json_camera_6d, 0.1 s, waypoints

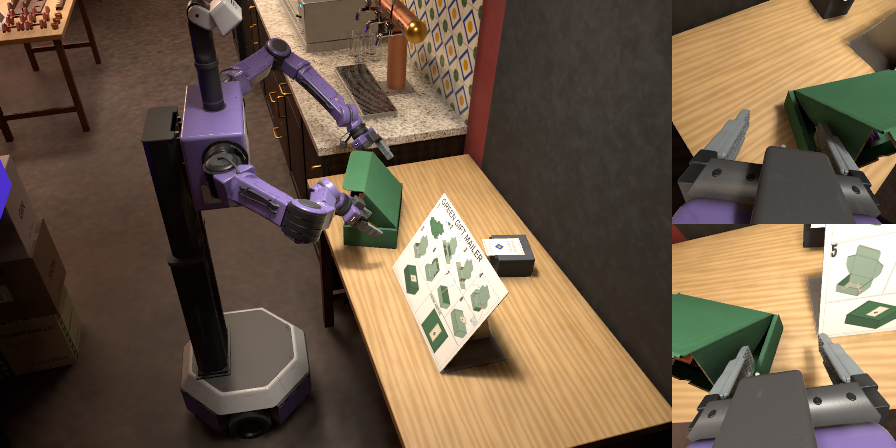R 111 0 1827, 70 41 59, 28 60 -75, 93. L 164 -220 2099, 61 78 12, -55 53 -64, 94. Base. Camera 1279, -3 -78 -62
{"right": {"position": [0.111, 0.000, 1.827], "rotation": [0.661, -0.687, -0.302, 0.279, 0.599, -0.751], "gripper": 0.093}, "left": {"position": [0.164, -0.220, 2.099], "rotation": [0.568, -0.323, -0.757, -0.552, 0.533, -0.642], "gripper": 0.094}, "base": [0.000, 0.000, 0.000]}

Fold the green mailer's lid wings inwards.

{"right": {"position": [0.101, 0.019, 1.846], "rotation": [0.664, -0.687, -0.297, 0.282, 0.597, -0.751], "gripper": 0.094}, "left": {"position": [0.154, -0.201, 2.117], "rotation": [0.575, -0.324, -0.751, -0.548, 0.529, -0.648], "gripper": 0.094}, "base": [0.000, 0.000, 0.000]}
